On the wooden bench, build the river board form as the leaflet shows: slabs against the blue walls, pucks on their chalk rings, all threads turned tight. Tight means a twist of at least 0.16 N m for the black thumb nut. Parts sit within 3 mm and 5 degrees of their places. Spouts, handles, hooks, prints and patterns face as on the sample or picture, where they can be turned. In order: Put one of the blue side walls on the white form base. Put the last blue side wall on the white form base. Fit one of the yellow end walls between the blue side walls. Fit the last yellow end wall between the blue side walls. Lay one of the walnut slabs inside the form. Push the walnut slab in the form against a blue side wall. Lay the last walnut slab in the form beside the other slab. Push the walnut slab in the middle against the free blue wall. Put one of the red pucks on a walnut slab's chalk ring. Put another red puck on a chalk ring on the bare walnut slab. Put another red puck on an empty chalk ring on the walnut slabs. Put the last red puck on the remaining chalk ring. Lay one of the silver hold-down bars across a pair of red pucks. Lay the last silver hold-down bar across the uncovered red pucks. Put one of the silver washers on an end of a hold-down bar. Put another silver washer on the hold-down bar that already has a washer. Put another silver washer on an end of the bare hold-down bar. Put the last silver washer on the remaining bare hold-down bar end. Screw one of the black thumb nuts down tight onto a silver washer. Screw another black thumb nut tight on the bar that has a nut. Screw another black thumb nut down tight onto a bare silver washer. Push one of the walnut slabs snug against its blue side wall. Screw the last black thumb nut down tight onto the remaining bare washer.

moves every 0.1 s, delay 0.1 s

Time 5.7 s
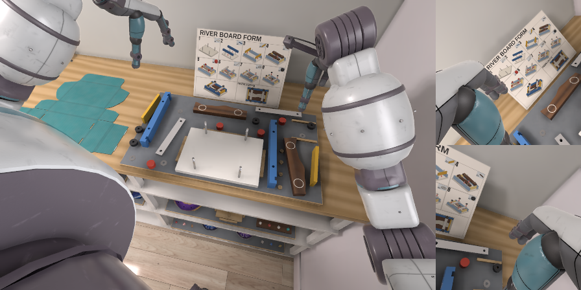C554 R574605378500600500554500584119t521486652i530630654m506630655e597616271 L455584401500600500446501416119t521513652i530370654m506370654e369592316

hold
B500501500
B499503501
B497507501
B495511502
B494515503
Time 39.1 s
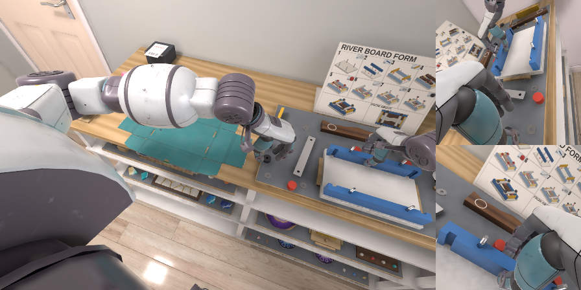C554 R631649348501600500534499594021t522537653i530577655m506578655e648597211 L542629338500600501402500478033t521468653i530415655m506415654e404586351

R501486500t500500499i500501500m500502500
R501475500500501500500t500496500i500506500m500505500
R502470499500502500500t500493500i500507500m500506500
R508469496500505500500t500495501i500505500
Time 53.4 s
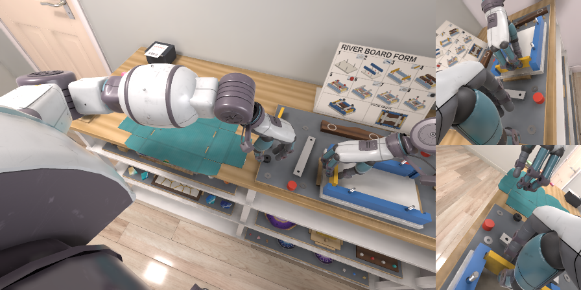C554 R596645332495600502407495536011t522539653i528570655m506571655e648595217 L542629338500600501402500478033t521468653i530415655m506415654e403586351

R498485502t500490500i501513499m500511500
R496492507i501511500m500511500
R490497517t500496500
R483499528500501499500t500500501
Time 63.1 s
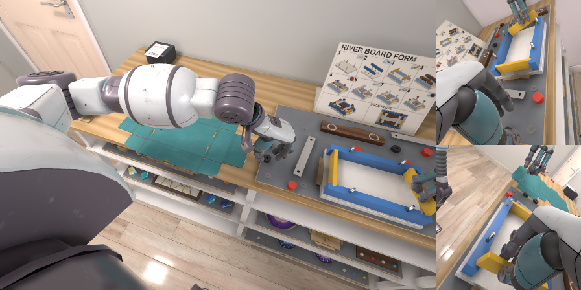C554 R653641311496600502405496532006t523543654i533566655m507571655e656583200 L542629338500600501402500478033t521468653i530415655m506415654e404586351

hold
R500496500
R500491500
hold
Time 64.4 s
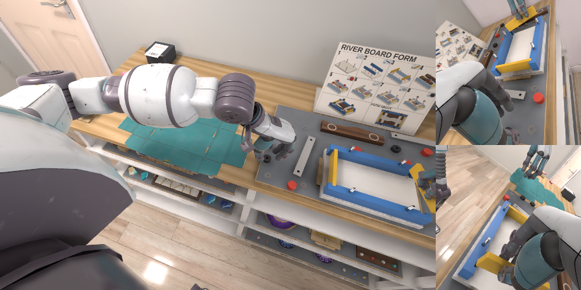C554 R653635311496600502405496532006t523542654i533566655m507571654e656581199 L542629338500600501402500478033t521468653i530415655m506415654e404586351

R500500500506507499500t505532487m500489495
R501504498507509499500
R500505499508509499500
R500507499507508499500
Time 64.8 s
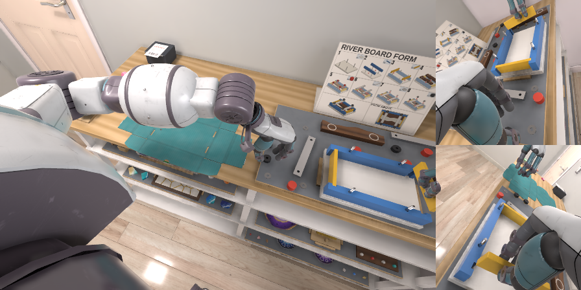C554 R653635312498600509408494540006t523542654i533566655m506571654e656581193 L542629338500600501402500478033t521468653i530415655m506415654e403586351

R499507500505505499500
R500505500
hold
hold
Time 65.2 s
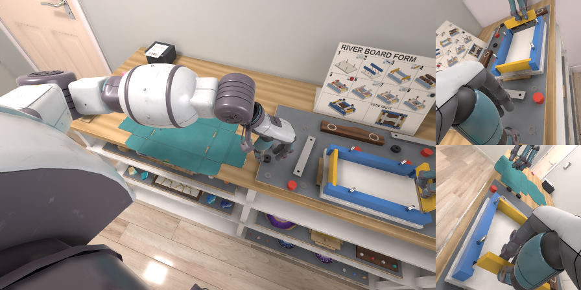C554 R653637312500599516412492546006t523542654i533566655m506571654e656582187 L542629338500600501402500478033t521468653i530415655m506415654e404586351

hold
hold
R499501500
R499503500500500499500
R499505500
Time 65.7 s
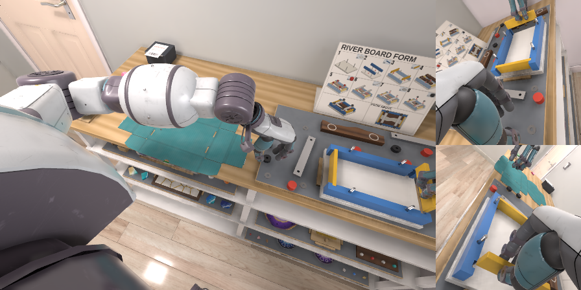C554 R653638312500599516412492546006t523542654i533566655m506571654e656582187 L542629338500600501402500478033t521468653i530415655m506415654e404586351

R500505499
R500506499
R500506500
R500507500
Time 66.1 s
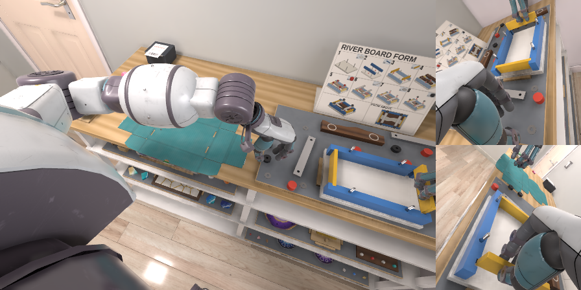C554 R653640312501599516411493546006t523542654i533566655m506571654e655582187 L542629338500600501402500478033t521468653i530415655m506415654e404586351

R500506500t506533488
R500506500
R500506500
R500506500
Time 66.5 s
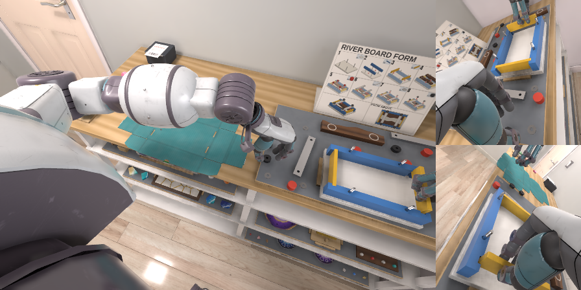C554 R653642312501599516411493546006t523542654i533567655m506571654e655584187 L542629338500600501402500478033t521468653i530415655m506415654e404586351

R499506500
R499506500e501499502
R500506500
R500506500500500500500
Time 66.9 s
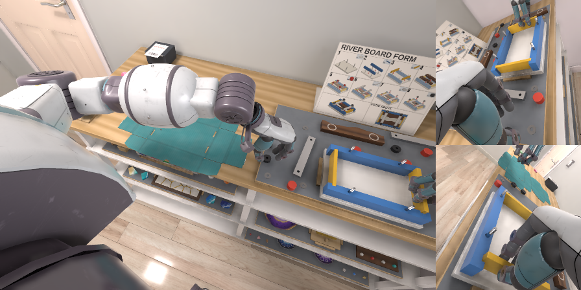C554 R653645312501599516411493546006t523542654i533567655m506571654e655584187 L542629338500600501402500478033t521468653i530415655m506415654e404586351

R500507500
R500506500
R500506500
R500506500
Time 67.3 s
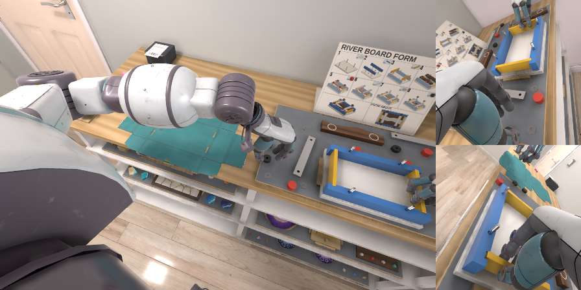C554 R653647312501599516411493546006t523542654i533567655m506571654e655585188 L542629338500600501402500478033t521468653i530415655m506415654e404586351

R500505500
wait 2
R500501500t503520493i497486494m500493497
R500499500t501504499i499498499m500499499
Rt500499500i500501500m500501500
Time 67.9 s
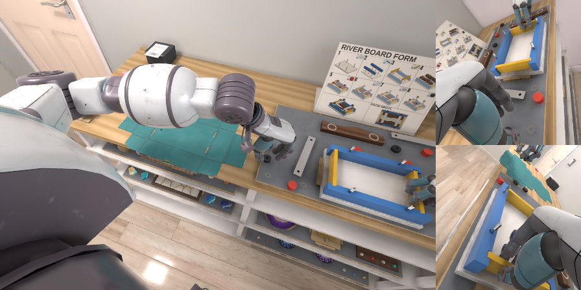C554 R653648312501599516411493546007t523542654i533567655m506571654e654585188 L542629338500600501402500478033t521468653i530415655m506415654e404586351

R500498500
R500495500t500499500i500501500m500501500
R500491500
R500487500t500497500i501504500m500504500
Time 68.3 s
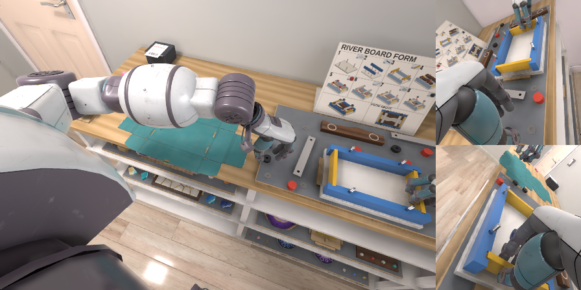C554 R653647312501599516411493546011t523540654i533569655m506573655e654585187 L542629338500600501402500478033t521468653i530415655m506415654e404586351

R500484500t500495499i499510499m500507500
R500484500t499493499i498512499m500510500
R500487500t499492499i498512500m500511500
R504493499t499491500i498511500m500511500
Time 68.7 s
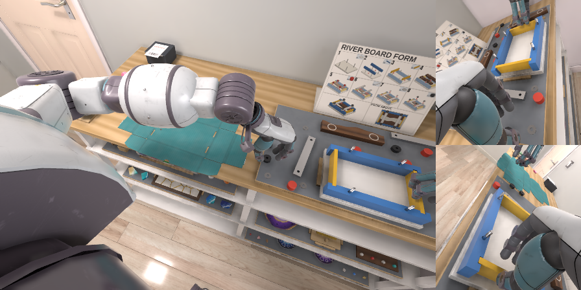C554 R653641312501599516411493546026t522534654i532579654m506581655e655583187 L542629338500600501402500478033t521468653i530415655m506415654e404586351

R509497498499498500500t499491500i499511500m500511500
R517500497498496500500t500490500i499511500m500511500
R524500496497494500500t500489500i499511500m500511500
R533500495495492500500t500488500i499511500m500511500
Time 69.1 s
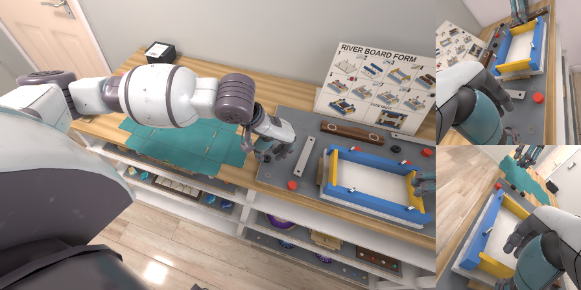C554 R658640311500599515410494543051t521523653i530593655m506596655e656582189 L542629338500600501402500478033t521468653i530415655m506415654e404586351

R538500494495490499500t500490500i500509500m500509500e504494526
R540501494494490499500t500494500m500504500e504492529
R540502493494490499500
R537505494494491499500i500501500m500499500
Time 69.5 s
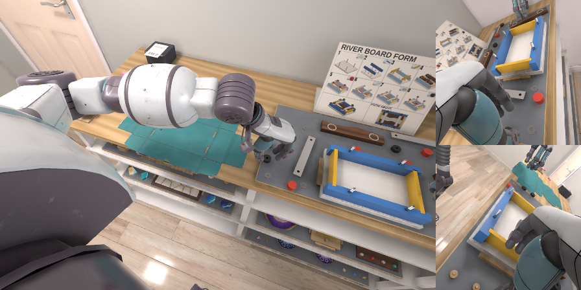C554 R673640308499600508405496531072t521512654i530604655m506605655e657581198 L542629338500600501402500478033t521468653i530415655m506415654e404586351

R534508494495492498500
R528512495496493498500
R523515496496494498500
R517517497497495498500
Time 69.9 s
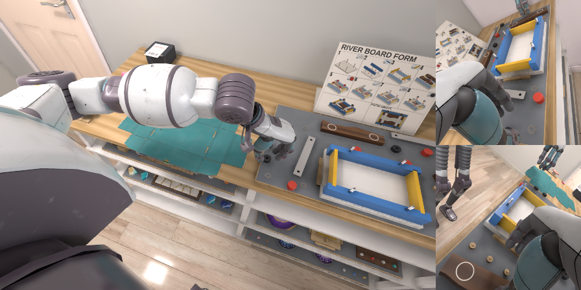C554 R686643305499600503402498520073t521511654i530604655m506604655e657579209 L542629338500600501402500478033t521468653i530415655m506415654e404586351

R512518498498497498500
R506514499499498499500
R503511499
hold
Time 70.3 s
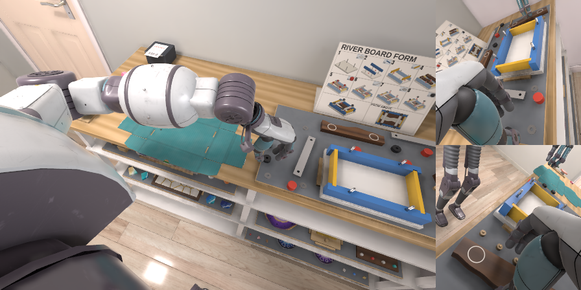C554 R690650304500600500401500516073t521511654i530604655m506604655e655580216 L542629338500600501402500478033t521468653i530415655m506415654e404586351

hold
R499500501
hold
hold
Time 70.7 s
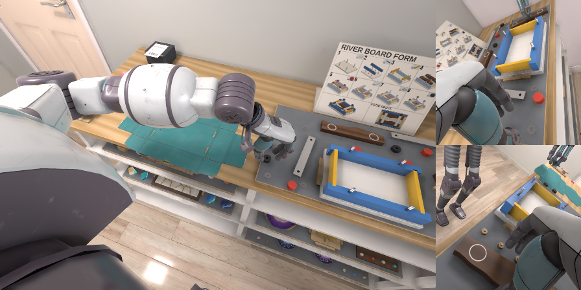C554 R690651304500600500401500516073t521511654i530604655m506604655e655581216 L542629338500600501402500478033t521468653i530415655m506415654e404586351

hold
R500507500t500501500i500499500m500498500
R500513500t500504500i500495500m500495500
R500516500m500495500
R501512500t500504500i500495500m500495500
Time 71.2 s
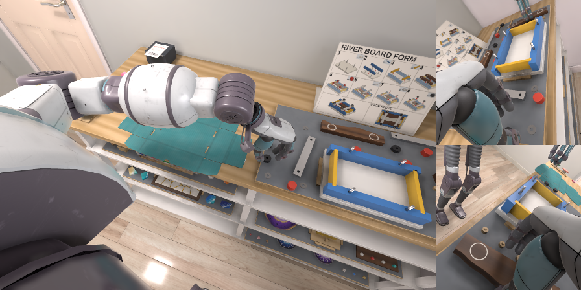C554 R690653304500600500401500516070t521512654i530603655m506602655e655582217 L542629338500600501402500478033t521468653i530415655m506415654e404586351

Rt500504500i500495500m500495500
R500502500i500495500m500495500
R500500500t500504500i500495500m500494500
Rt500504500i500494500m500494500
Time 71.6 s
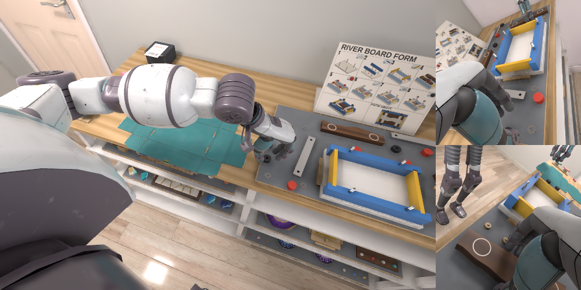C554 R690656304500600500401500516059t521517654i530596655m506596655e654583218 L542629338500600501402500478033t521468653i530415655m506415654e404586351

Rt500504500i500494500m500494500
Rt500504500i500494500m500494500
Rt500505500i500494500m500500499
Rt500506499i500496499m500498499
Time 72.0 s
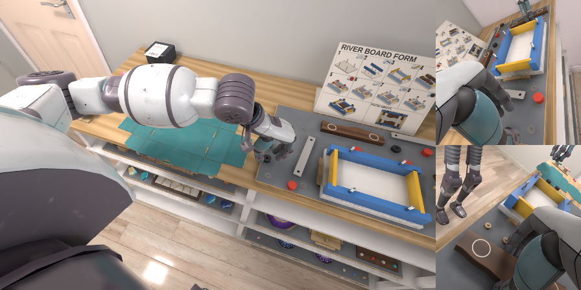C554 R690656304500600500401500516048t522521654i530589655m506589655e654583218 L542629338500600501402500478033t521468653i530415655m506415654e404586351

Rt501517497i500491498m500495498
Rt502527494i499484496m500491498
Rt502530493i499482495m500490497
Rt502530493i499479495m500488497
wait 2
R500494500t503531493
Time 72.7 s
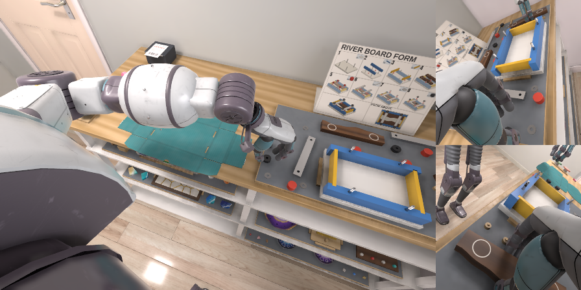C554 R690656304500600500401500516044t521523653i529587655m506588654e654583218 L542629338500600501402500478033t521468653i530415655m506415654e404586351

R500486500
R498476501500502500500e505489492
R495470502500504500500
R488469504500509500500
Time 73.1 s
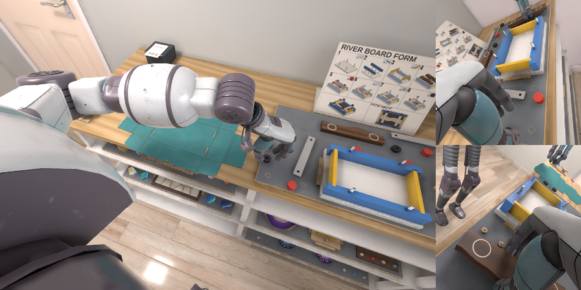C554 R690650305500600500402500518044t521523653i529587655m505588654e655581216 L542629338500600501402500478033t521468653i530415655m506415654e403586351

R481473506500513500500
R476476508500517501500
R475476510501519501500
R473480510501520501500
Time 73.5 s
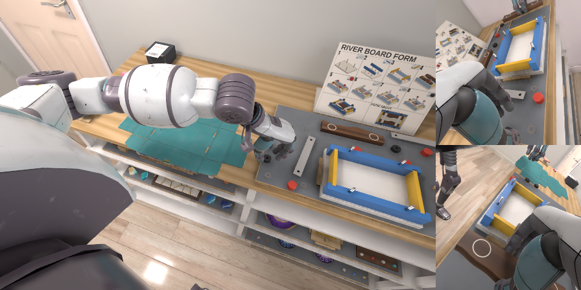C554 R682639308501600499407501536044t521523653i529587655m505588654e657579208 L542629338500600501402500478033t521468653i530415655m506415654e404586351

R473482511501521500500e503496472
R472486511501521501500e502495474
R473489511501520501500
R473493510501520501500
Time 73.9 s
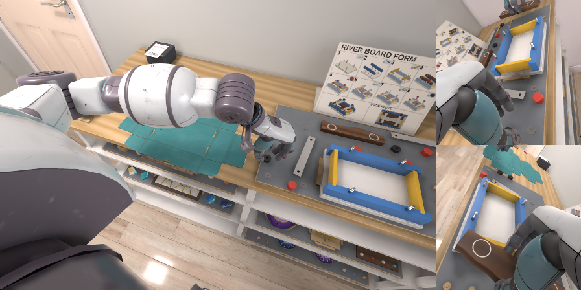C554 R671633312501600499421501561044t521523653i529587655m505588654e658578197 L542629338500600501402500478033t521468653i530415655m506415654e404586351

R473496510501520500500
R472498510501521500500
R472499511501521500500
R473500511501520501500
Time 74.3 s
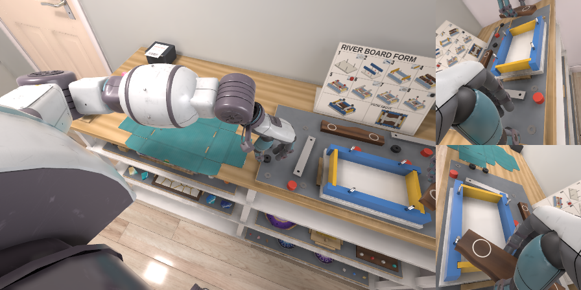C554 R660631316501600499441502581044t521523653i529587655m505588654e658577189 L542629338500600501402500478033t521468653i530415655m506415654e404586351

R472500510501520501500
R473500510501520500500
R473499510501520500500
R473499511501520500500t502531493
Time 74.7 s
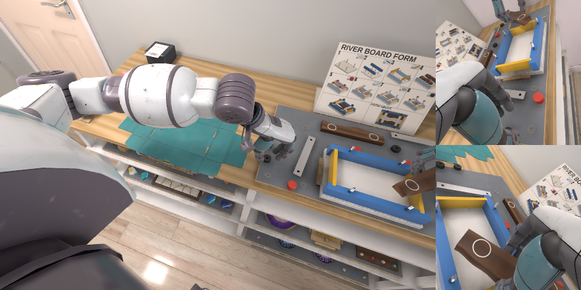C554 R649632320500600499466501594044t521523653i529587655m505588654e657577185 L542629338500600501402500478033t521468653i530415655m506415654e404586351

R472499511501520500500
R472500511501520500500
R473501510500520500500
R473502510500521500500e497512512
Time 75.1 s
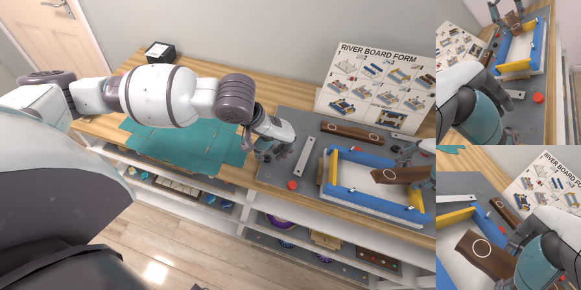C554 R638632324500600500493500600044t521523653i529587655m505588654e657579186 L542629338500600501402500478033t521468653i530415655m506415654e404586351

R473504510500520500500e496515515
R474507510500519499500e494518517
R477509509500517499500
R481510508500514500500
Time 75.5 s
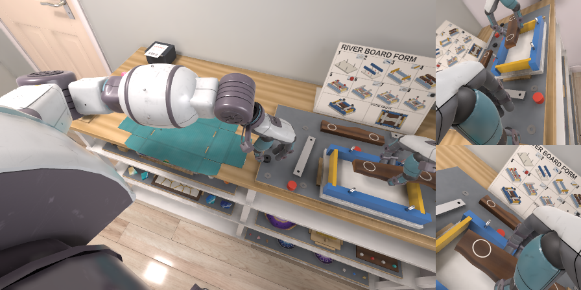C554 R628634328500600499521501598044t521523653i529587655m505588654e655585191 L542629338500600501402500478033t521468653i530415655m506415654e404586351

R486513505500510500500
R491512503500506499500
R495512501500503499500
R499507500
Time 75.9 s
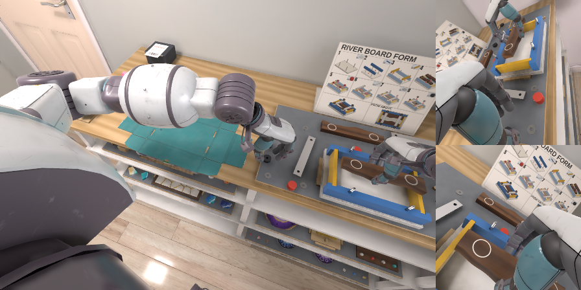C554 R623639330500600500533500594044t521523653i529587655m505588654e652592196 L542629338500600501402500478033t521468653i530415655m506415654e404586351

hold
hold
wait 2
R500501500
R499503500501500499500
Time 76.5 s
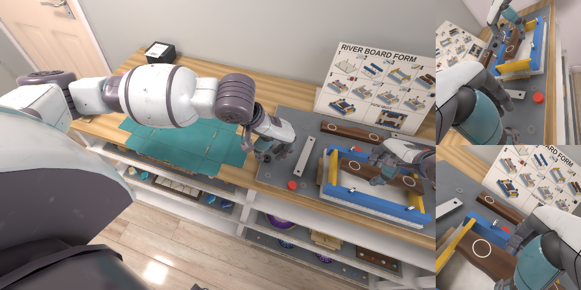C554 R623640330500600500534500594044t521523653i529587655m505588655e651593196 L542629338500600501402500478033t521468653i530415655m506415654e404586351

R499505500501500498500
R499506500501500498500
R500506500
R500506500
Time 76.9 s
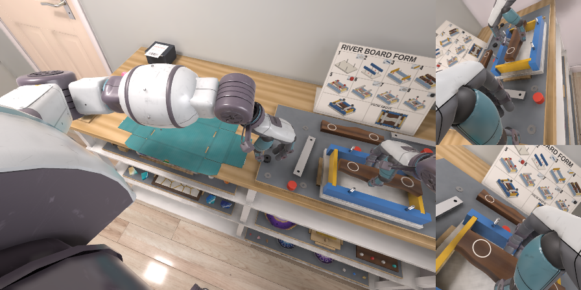C554 R623642330502600501534498594044t521523653i529587655m505588655e650594196 L542629338500600501402500478033t521468653i530415655m506415654e404586351

R500505500
R500505500
R500506500
R500506500
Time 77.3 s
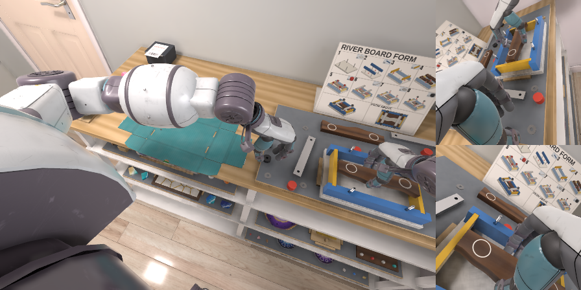C554 R623645330502600501534498594044t521523653i529587655m505588655e650595196 L542629338500600501402500478033t521468653i530415655m506415654e404586351

R500506500
R500505500
R500506499
R500506499t501531492
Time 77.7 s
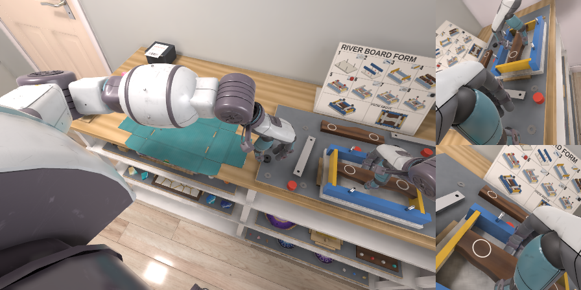C554 R623647330502600501534498594044t521523653i529587655m505588655e649596196 L542629338500600501402500478033t521468653i530415655m506415654e404586351

R500506500
R500505500
R500505500
R500506500
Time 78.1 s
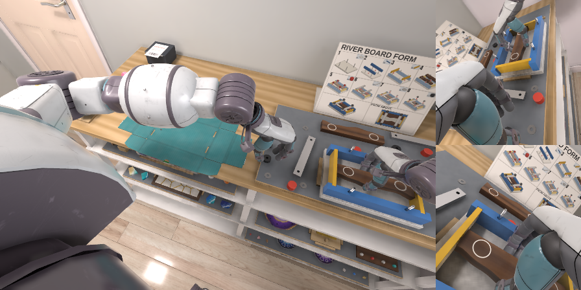C554 R623650330502600501534498594044t520523653i529587655m505588655e649597195 L542629338500600501402500478033t521468653i530415655m506415654e404586351

R500506500
R500505500
R500503500
hold
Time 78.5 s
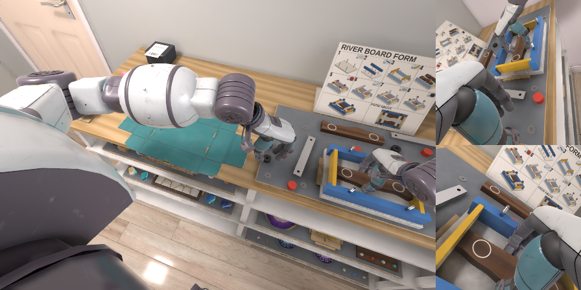C554 R623652330502600501534498594044t520523653i529587655m505588655e648598195 L542629338500600501402500478033t521468653i530415655m506415654e404586351

hold
Rt501517497i500489497m500493498
R500500500t500502500i500499500m500499500
Rt500499500i500501500m500501500
R500498500
R500495500i500501500m500501500
R500490500t501500500i500501500m500501500
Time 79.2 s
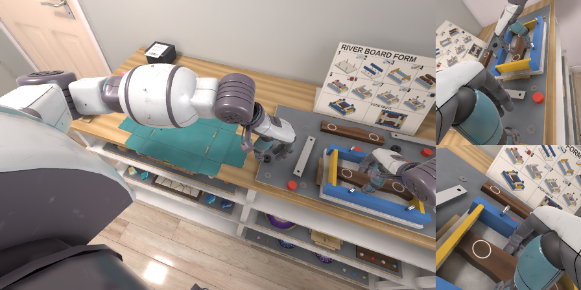C554 R622652330502600501534499594049t520521653i529589655m505590655e648598195 L542629338500600501402500478033t521468653i530415655m506415654e404586351

R500486500t500496500i500504500m500504500
R500486500e504492501
R500492500t500499500i500505500m500503500
Rt501503500i500502500
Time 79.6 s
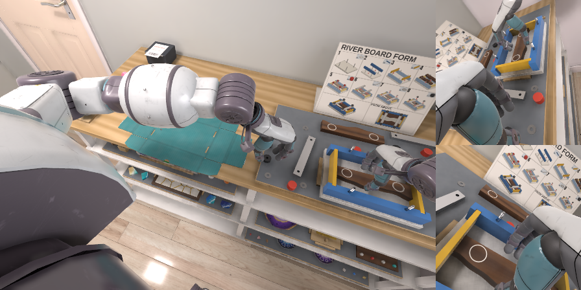C554 R623647330503600501534498594055t520518653i529593655m505593655e649596196 L542629338500600501402500478033t521468653i530415655m506415654e404586351

hold
Rt501503500
hold
hold
R501499498502500499500t500502500i501497499m501497499
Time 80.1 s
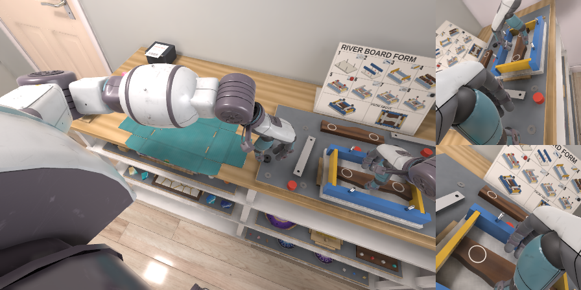C554 R623647330503600501534498594053t521521653i529594655m505594655e650596196 L542629338500600501402500478033t521468653i530415655m506415654e404586351

R501498497503500499500t500505500i501493499m501494499
R502498495504500499500t500508500i500490500m500491500
R502497495505499499500t500510500i500489500m500489500
R503497494506499498500t500511500i500489500m500489500
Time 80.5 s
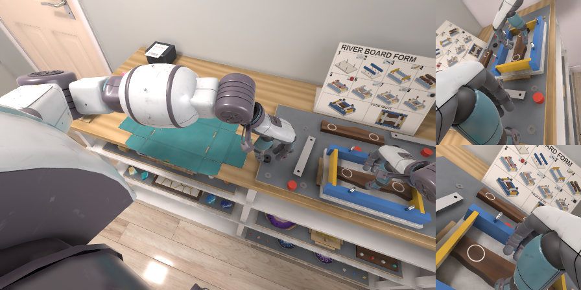C554 R623646329504600505534494594039t521527653i530586655m506587655e650595193 L542629338500600501402500478033t521468653i530415655m506415654e404586351

R503497493507500498500t500511500i500495500m500495500
R503499493507500498500t500504500i500495500m500495500
R503499493507499498500t500503500
R503500493507499498500t500502499m500499499
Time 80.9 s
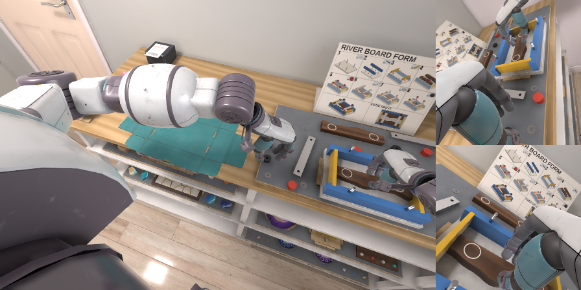C554 R625645327507599514533484593020t521537653i530578655m506578655e650595186 L542629338500600501402500478033t521468653i530415655m506415654e404586351

R503500493507500498500t501511497i500494498m500497499
R503500493506500498500t500502500i500499500m500499500
R502500494505499499500t500504499i500497499
R502501495505499499500t501508498i500494498m500497499
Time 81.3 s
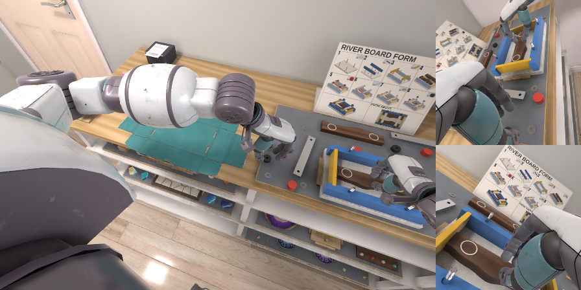C554 R626645325509597523531475592012t522543652i530574654m506575654e649594179 L542629338500600501402500478033t521468653i530415655m506415654e404586351

R502502496504500499500t500498500i500501500m500500501
R501505498t499495502i500504502m500501501
R500509499i500506502m500502501
R500510500
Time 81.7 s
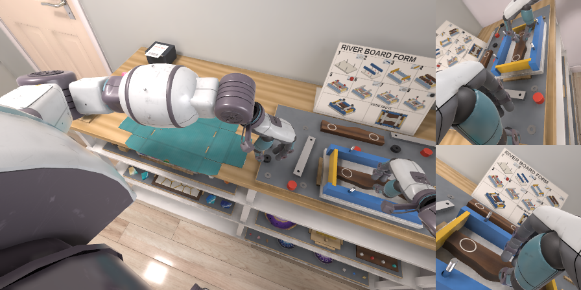C554 R626646324510596527531471591013t521542653i530574654m506575655e648594175 L542629338500600501402500478033t521468653i530415655m506415654e404586351

R500508501
R502503504
R503501506
R505500510
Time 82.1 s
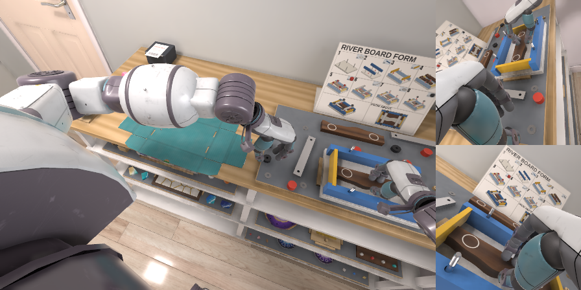C554 R627649324510596527531471591016t521540654i530576655m506576655e647596175 L542629338500600501402500478033t521468653i530415655m506415654e404586351

R506500514e502502512
R508500516e502502514
R508500517e501503514
R507500515e500504512
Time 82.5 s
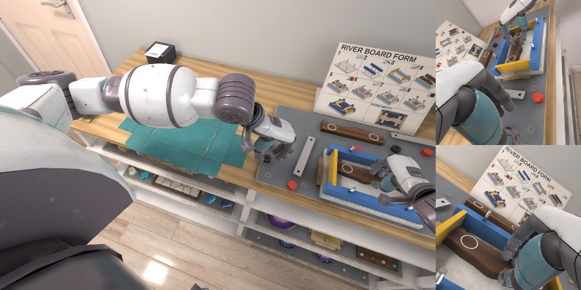C554 R629648330510596527531471591016t521540654i530576655m506576655e648596179 L542629338500600501402500478033t521468653i530415655m506415654e404586351

R505500513t501501499e500503511
R503500510
R502500507
R501501503
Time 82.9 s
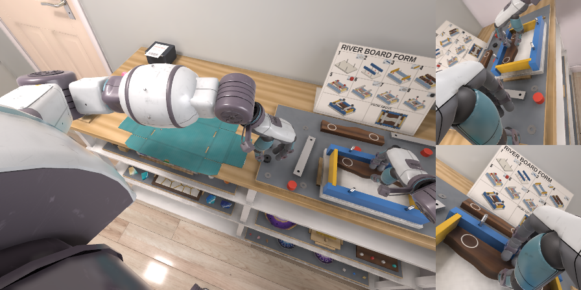C554 R631648335510596527531471591015t521540653i530576655m506576655e648598184 L542629338500600501402500478033t521468653i530415655m506415654e404586351

hold
hold
Rt500500501
hold
R500496500t500495501i500504500m500504500
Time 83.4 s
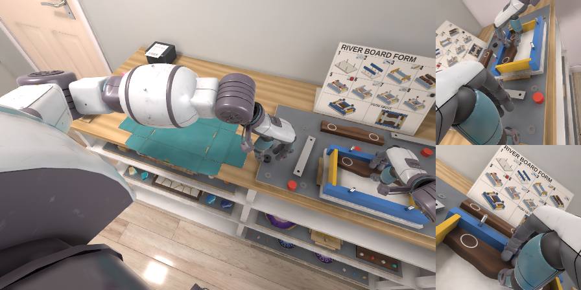C554 R631649335510596527531471591015t522541653i530576655m506576655e648598185 L542629338500600501402500478033t521468653i530415655m506415654e404586351

R500490500t500490500i500508500m500508500
R500481502t500487500i500510500m500510500
R499474505t500489500i500511500m500511500
R497472515498500501500t500490500i500511500m500511500
